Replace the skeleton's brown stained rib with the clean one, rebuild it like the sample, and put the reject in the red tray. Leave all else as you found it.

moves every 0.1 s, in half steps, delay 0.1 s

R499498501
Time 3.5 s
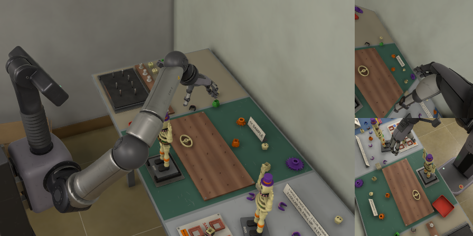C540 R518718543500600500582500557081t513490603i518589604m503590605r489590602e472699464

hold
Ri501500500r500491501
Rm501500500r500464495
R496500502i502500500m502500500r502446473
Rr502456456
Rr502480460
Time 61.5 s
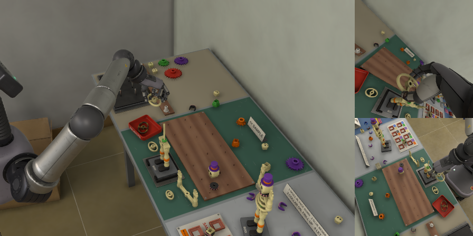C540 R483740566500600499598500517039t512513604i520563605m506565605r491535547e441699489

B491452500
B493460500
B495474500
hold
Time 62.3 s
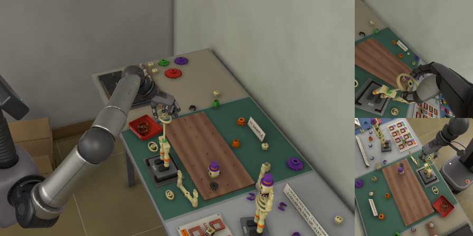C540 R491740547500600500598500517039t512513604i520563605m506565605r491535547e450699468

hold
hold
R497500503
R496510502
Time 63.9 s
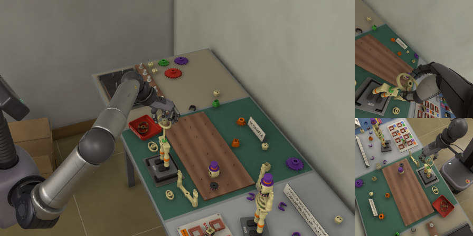C540 R491745546501600499599499514039t514513604i520563605m505565605r491536547e450699468

R497542500
R499556501
R500566500e516516503
R500566500t499515498e517518505
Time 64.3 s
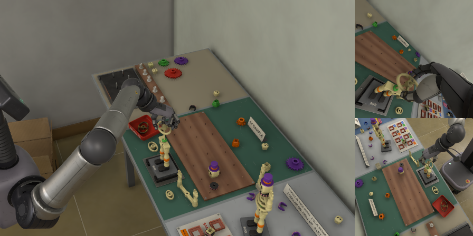C540 R491753546501600499599499514039t513513605i520563605m505565605r491536547e451700468

R500560500e516516506
R499542501
R499524499
R497512500
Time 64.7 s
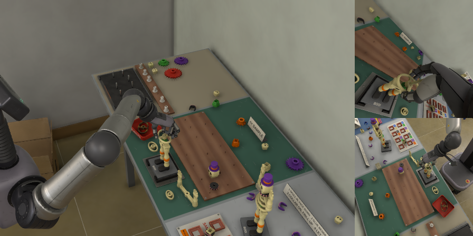C540 R491763546501600499599499514039t512512605i520563605m505565605r491536547e453703469

hold
hold
hold
hold
hold
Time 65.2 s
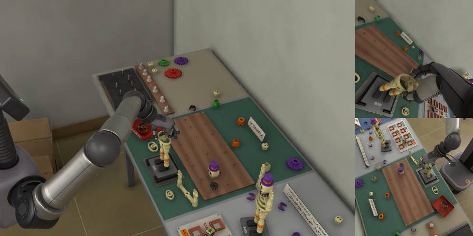C540 R491764546501600499599499514039t512512605i520563605m505565605r491536547e454703469

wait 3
Rt500508499i499497500m500496499
Rt501500500i500499500m500499500
Rt500498500i500501500m500501500
Rt500497500i500503500m500503500
Rt500497500i500504500m500504500
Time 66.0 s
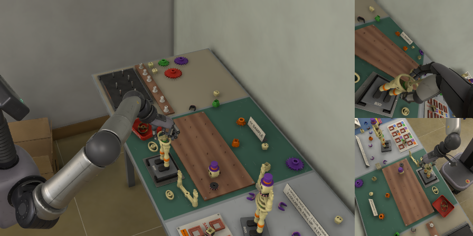C540 R491764546501600499599499514042t512510605i520564605m505566605r491536547e454703469

Rt500497500i500504500m500504500
Rt500499500i500503500m500502500r500499503
Ri500502500r500498505
R497492500i500502500r500498506
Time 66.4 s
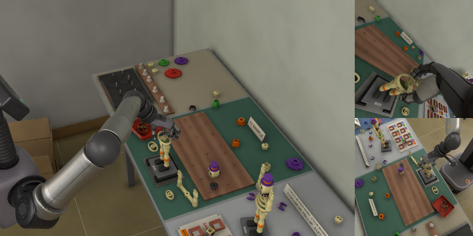C540 R491764546501600499599499514049t512508605i520568605m505570605r491536548e454703469

R497480500t500501500r500499505
R499460501r500499504
R499438501
R499420501
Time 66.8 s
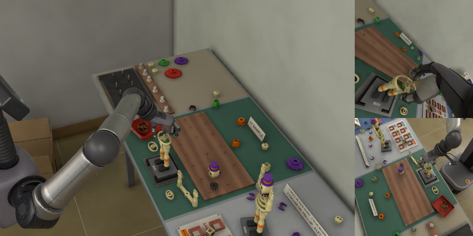C540 R491760546501600499599499514049t512508605i520570605m505570605r492534554e453702469

R497408500e486486495
R491412513500498500500t500501500i500499500m500499500e485490508
R481424536500494500500t501506499i500497500m500497499e485494529
R470456564500488500500t500501500i500499500m500499500
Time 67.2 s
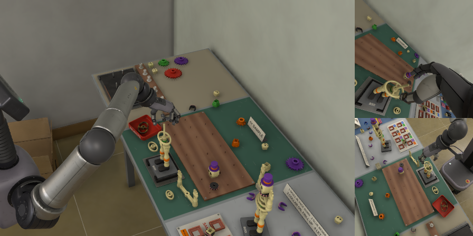C540 R490745547501600499599499514048t512509605i520569605m505569605r492533555e450700469

R461496589500484500500t500506500i500496500m500496500
R459538594500482500500t500499500i500499500m501499500
R461572589500480500500
R467596573501480501500t500498500m500501500e510536552
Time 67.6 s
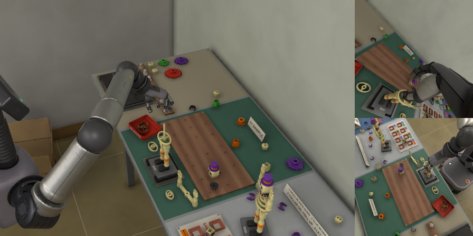C540 R484745561501600499597499523041t513513605i520566605m505566605r492533555e447701479

R475610555501482501500e516540542
R481620542501484501500e519540533
R485624529500486500500e519538530
R490626520500488500500e517538526
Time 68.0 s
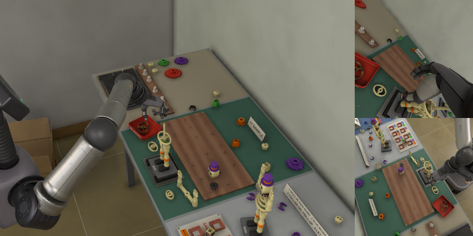C540 R480764571500600499594500534043t513511605i520567605m505567605r492533555e449707487

R492626512501488501500e518540524
R493614507501490501500e515540522
R496592504501492501500e514534518
R499564501e509524514
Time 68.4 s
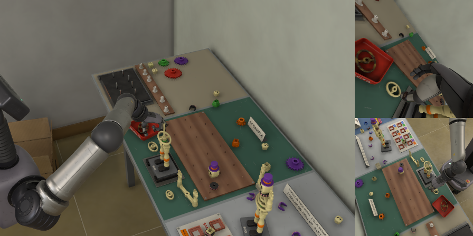C540 R479786573500600500592500540043t513511605i520567605m505567605r492533555e452714492

R499536499501498499500e505514507
R499518499e502506504
hold
hold
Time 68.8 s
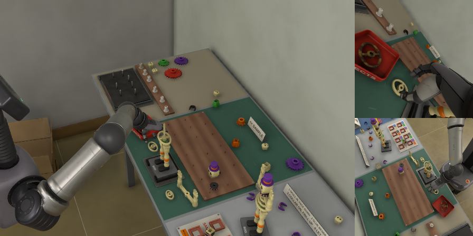C540 R479792573500600500591500541043t513511605i520567605m505567605r492533555e453717494

hold
R496510499
R494524497
R494536497
R496540496
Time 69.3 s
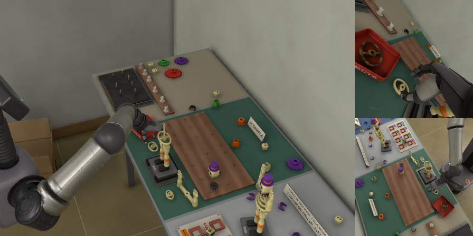C540 R479794573500600500591500541043t513511605i520567605m505567605r492533555e453718494

R497534497
R499524499
R497514500500498500500
hold
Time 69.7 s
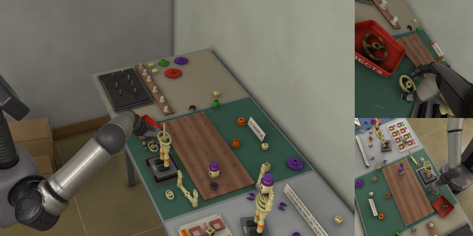C540 R478800573500600500591500541043t513511605i520567605m505567605r492533555e454720496

hold
Rt500505500i500496500m500496500
Rt500508500i500492500m500492500
Rt500506500i500498500m500498500
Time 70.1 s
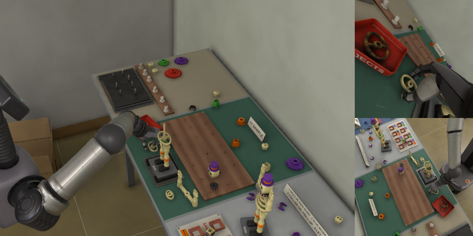C540 R478801573500600500591500542042t513511605i520566605m505566605r492533555e454720496

Rt501511498i499496499m500496499r500501498
Rt501516497i499493499m500494499r500500497
Rm500493498
R500494500r500500498
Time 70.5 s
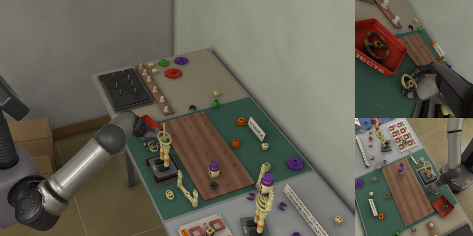C540 R478801573500600500591500542030t513519604i520562605m505562605r491534553e454720496

R500478500t501513497i500493499m500493498r500500498
R500452500r500500498
R499418499r500500498e497470476
R500390497e495460466
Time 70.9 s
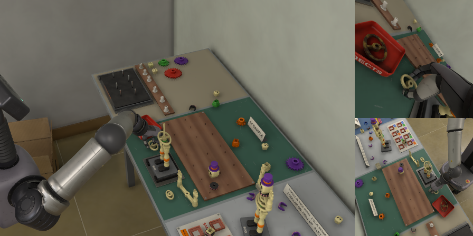C540 R478798573500600500591500542029t513519604i520561605m505561605r492534551e453719496

R500372494500502500500r500501498e494456462
R502364491e491456462
R504364487
R507364480r500501499
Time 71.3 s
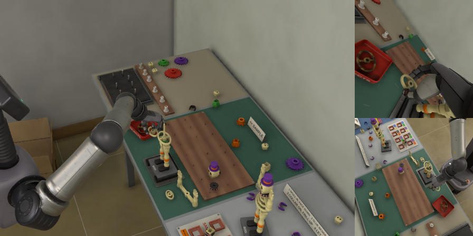C540 R479778572501600500591499541029t513519604i520561605m505561605r491534549e452712489

R511366470
R516370461e493468454
R524380446e500472443
R531394429e505476435
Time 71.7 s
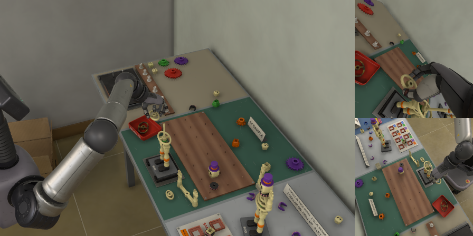C540 R481755568501600500591499541029t513519604i520561605m505561605r491535548e450704482

R542420411e510480420
R545452401500502500500e516490413
R538492419
R525520445
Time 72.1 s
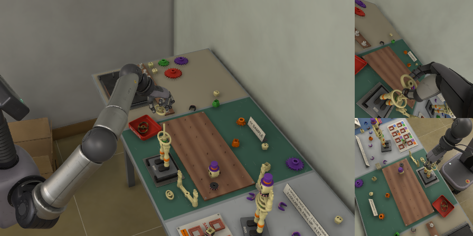C540 R487740554500600500591499541029t513519604i520561605m505561605r491535548e452701469

R511528475
R502520491
R499510499
R497504500
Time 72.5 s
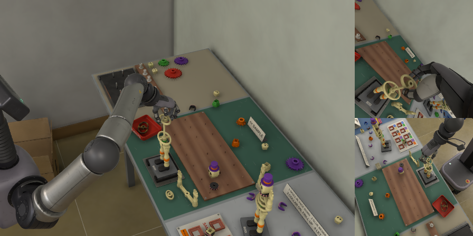C540 R491743546500600500591500541029t513519604i520561605m505561605r491535548e454702462

hold
hold
hold
R494502500500502500500
R493506499
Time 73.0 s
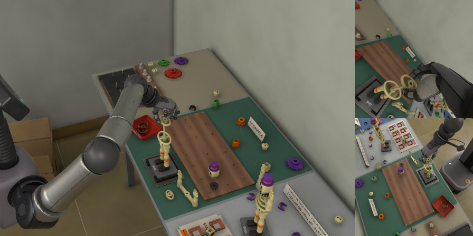C540 R491744546500600500592500540029t513519604i520561605m505561605r491535548e454702462

R493510499501502499500
R496514499
R497522500
R497530500
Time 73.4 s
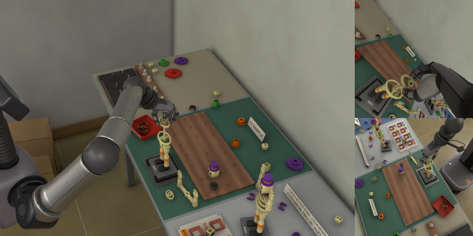C540 R490746546501600501592499539029t513519604i520561605m505561605r491535548e454702461

R497546500
R499556501
R497558500e514514502
R497552500
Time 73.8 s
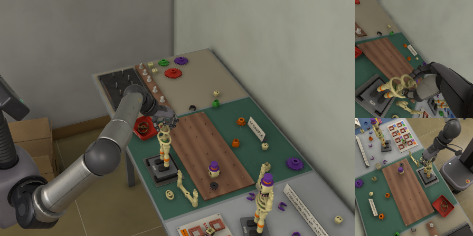C540 R490754546501600501592499539029t513519604i520561605m505561605r491535548e455703461

R499536501
R499520501
R497510500
hold
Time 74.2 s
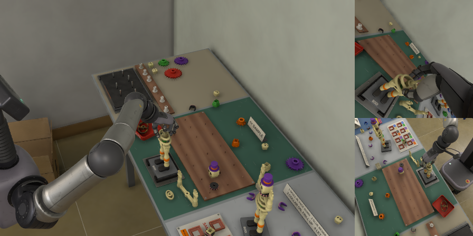C540 R490760546501600501592499539029t513519604i520561605m505561605r491535548e456704462

hold
hold
Rt501510498i499494499m500495499r500501499
Rt500503500i500498500m500498500r500500499
Rt500499500i500501500m500501500r500499500
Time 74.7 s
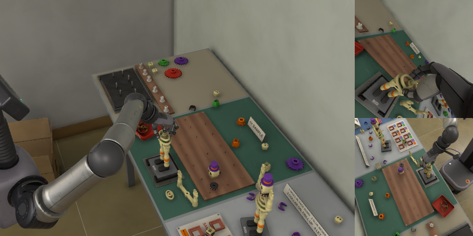C540 R490761546501600501592499539030t513519604i520561605m505561605r491536547e456704462

Rt500498500i500502500m500502500r500499501
Rt500497500i500504500m500503500r500500501
Rt500497500i500504500m500504500
Rt500497500m500502500r500500501
Rm500501500r500499504
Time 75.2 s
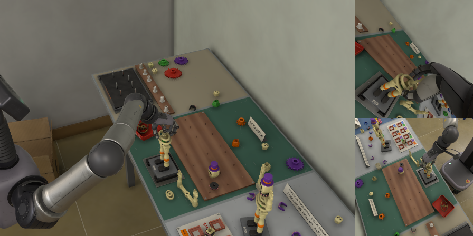C540 R490761546501600501592499539037t513515605i520564606m505564605r491535548e456704462

R499496501r500498505
R499478501t500499500r500499505
R499454501r500500504
R497420500
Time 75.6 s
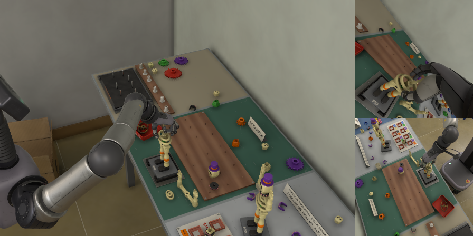C540 R490760546501600501592499539040t513513605i520566606m505565605r492534553e456704462

R498398496t500501500i499499500e484484494
R501404474500502500500t500505500i499497500m500498500
R508428446t500502500
R515472414499504501500t500505499i500497499m500497499
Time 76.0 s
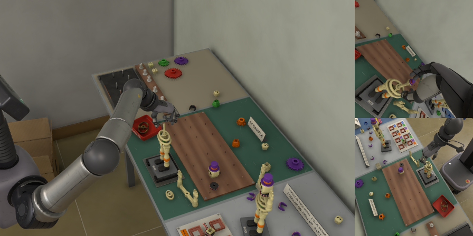C540 R490745545501600501592499539038t513514605i520565606m505565605r492534555e454702460

R518512396499506501500t500499500i500499500m500499500
R518552396t500499500e512528403
R516580407500506500500e515538411
R512602427499506499500e517542430
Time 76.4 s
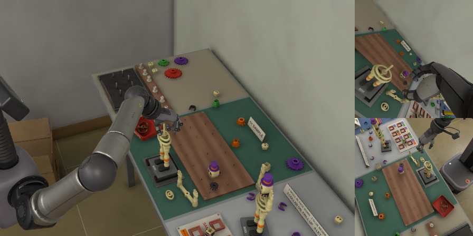C540 R494745529500600501593500536034t513516604i520563605m505563605r492534555e454703446

R507614444e518542449
R503622460497504500500e521540468
R503626470499504501500e523538483
R502628480e525536499
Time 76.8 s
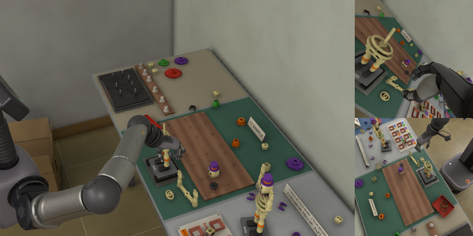C540 R496763517501600500594499534035t512516604i520563606m505563605r492534555e457710435

R501624487500504500500e527534508
R498606493
R498582496500502500500
R497552500
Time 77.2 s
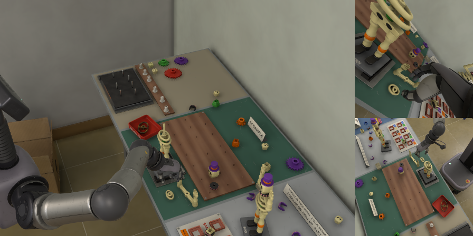C540 R496785514500600500595500531035t512516604i520563606m505563605r492534555e461716436

R499528501
R499512501
hold
hold
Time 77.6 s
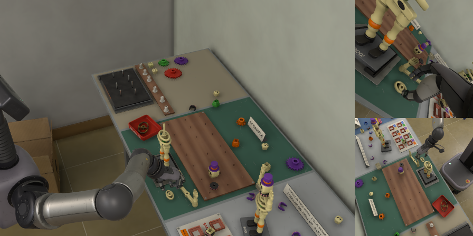C540 R496792514500600500595500531035t512516604i520563606m505563605r492534555e463718438

hold
R499520499500498500500
R497540497
R497550497500498500500
R496542499500498500500
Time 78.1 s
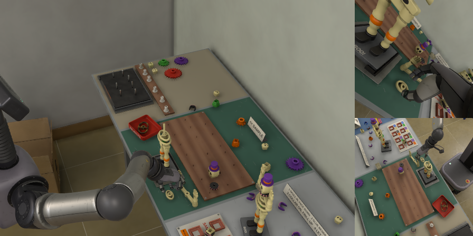C540 R496795514500600500595500532035t512516604i520563606m505563605r492534555e464719438

R497526500
hold
hold
Rt500504500i500495500m500496500
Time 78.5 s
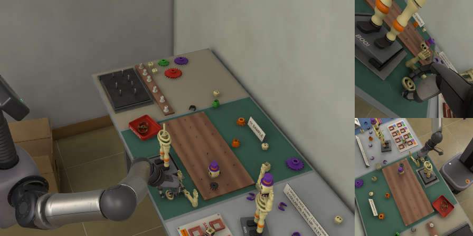C540 R496801514500600500594500533035t512516604i520563606m505563605r492534555e465721440

Rt500510500m500490500
Rt500505500i500494500m500495500
Rt500504500i500494500m500495500
Ri500498499m500498499
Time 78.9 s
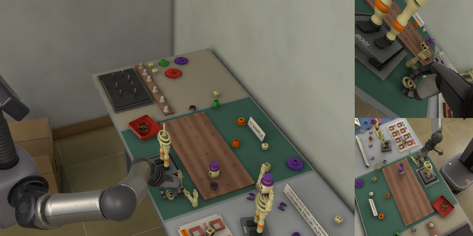C540 R496801514500600500594500533024t513521605i520558606m505557606r492534555e465721440

Rt501508498i500497499m500496498r500500499
Rt501514496i499496498m500494497r500500497
Rt501515496i499495499
R499494501i499494498m499493498
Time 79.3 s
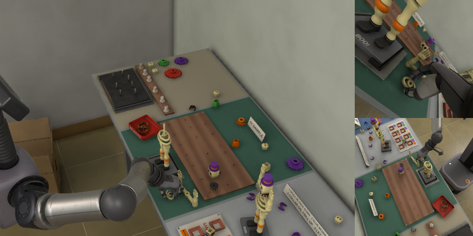C540 R496801514500600500594500533021t513522604i520556605m506556605r492534554e465721440

R499476501r500500498
R499452501r500500498
R497418503m500493498r500500498e479476476
R496388504e473470473
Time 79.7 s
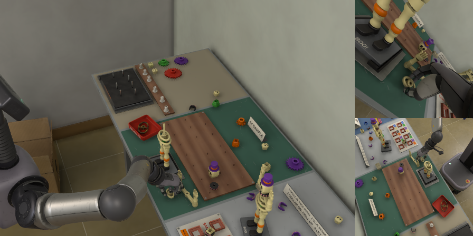C540 R496798514500600500594500533021t513523604i519556605m505556605r492534551e465720439

R496370507r500501498
R496362513500498500500
R495360520
R493360529i500494499r500501498e474460511
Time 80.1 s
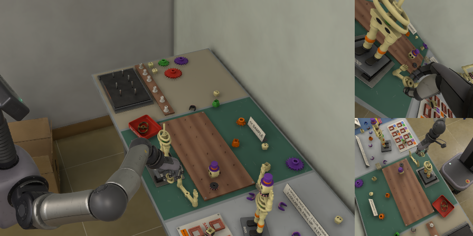C540 R496777515500600500594500533021t513523604i519556605m505556605r492535549e459714435

R491364540500498500500e477460528
R490370553e481460545
R487382572500498500500
R484400590500498500500
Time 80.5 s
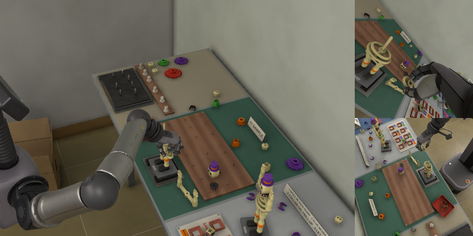C540 R495754521500600500594500534021t513523604i520556605m505556605r491536547e455706439

R481428609499496499500
R480456616
R483494597
R488522567e505508558
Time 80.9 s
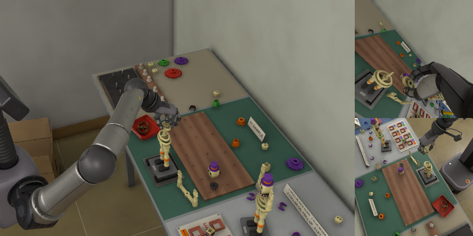C540 R492740538500600499594500535021t513523604i520556605m505556605r491536547e452700456

R493528534e509510526
R496520513
R499510501
R497504500
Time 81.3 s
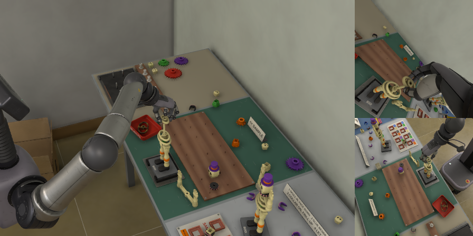C540 R491743546500600499593500536021t513523604i520556605m505556605r491536547e453701463

hold
hold
hold
R497502497500496500500
R494506495500492500500
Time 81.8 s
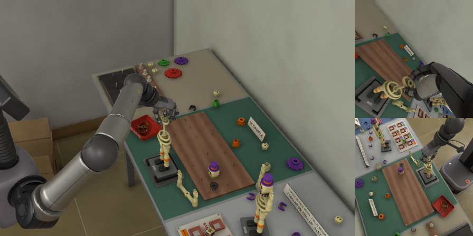C540 R491744546500600500593500536021t513523604i520556605m505556605r491536547e453701463

R494512495
R497516497
R497530500
R499544501
